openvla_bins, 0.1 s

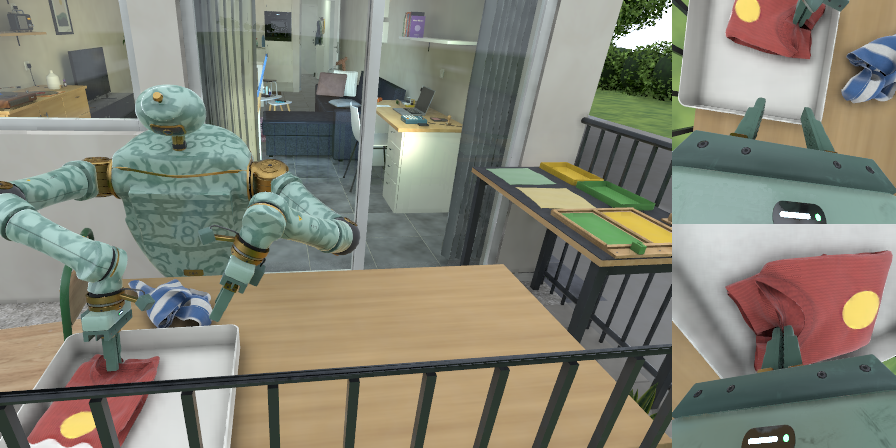R -451 282 838, 2 98 17, 9 17 -98, 3. L -230 163 814, -49 84 23, -9 -31 95, 51. Base. Camera 1461, 4 -90 -43

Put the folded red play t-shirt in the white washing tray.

128 127 128 128 128 128 14 128 128 128 128 128 128 118 128 128 128
